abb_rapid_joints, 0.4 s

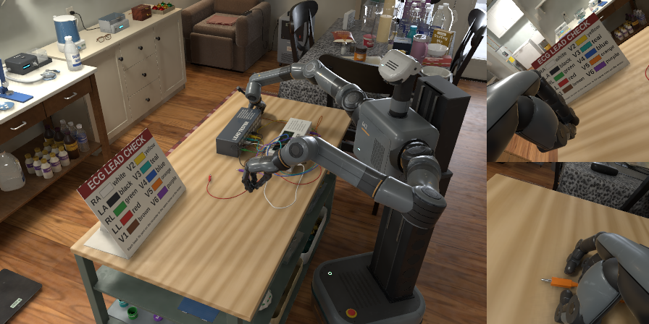R joints 54 96 -97 49 -88 62 -56, 354 -810 3, 25 -19 -95, -81 -57 -10, 11, tips 17 27 108, 26 66 109, 6 44 75, -13 40 66. L joints 77 79 -56 116 83 -55 30, 613 140 292, 16 -11 -98, -84 51 -19, 0, tips 15 -40 121, 24 -49 124, 6 -51 125, -13 -51 121. Torso joints 568. Base. Camera 918 1181 1129, -20 -80 -57, -97 25 0
T_ROB_R: MoveAbsJ [53.9,96.3,-97.3,49.4,-88.3,61.8,-55.8], vmax, fine, tool0;
T_ROB_R: g_MoveTo 11.4;
T_ROB_R: Set_thumb [17.4,26.8,107.5];
T_ROB_R: Set_index [25.7,65.7,108.9];
T_ROB_R: Set_middle [5.6,43.6,74.7];
T_ROB_R: Set_ring [-13.1,40.5,66.2];
T_ROB_L: MoveAbsJ [77.2,79.4,-56.3,116.3,83.4,-55.1,29.9], vmax, fine, tool0;
T_ROB_L: g_MoveTo 0.0;
T_ROB_L: Set_thumb [14.5,-39.8,121.4];
T_ROB_L: Set_index [23.7,-49.3,124.5];
T_ROB_L: Set_middle [5.6,-50.9,124.8];
T_ROB_L: Set_ring [-12.9,-51.2,121.2];
Set_torso [568.2];
Set_base [0.0,0.0,0.0];

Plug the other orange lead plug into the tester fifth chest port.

T_ROB_R: MoveAbsJ [52.7,94.9,-97.4,47.9,-87.4,60.8,-56.0], vmax, fine, tool0;
T_ROB_R: Set_thumb [16.7,26.8,107.1];
T_ROB_R: Set_index [26.1,66.3,109.1];
T_ROB_R: Set_middle [5.6,44.2,74.4];
T_ROB_R: Set_ring [-13.2,40.7,66.5];
T_ROB_L: MoveAbsJ [77.3,79.2,-56.3,116.2,83.2,-55.2,30.0], vmax, fine, tool0;
T_ROB_L: Set_thumb [15.4,-41.1,121.5];
T_ROB_L: Set_index [23.7,-51.4,124.5];
T_ROB_L: Set_middle [5.6,-50.1,125.0];
T_ROB_L: Set_ring [-12.6,-51.0,121.2];
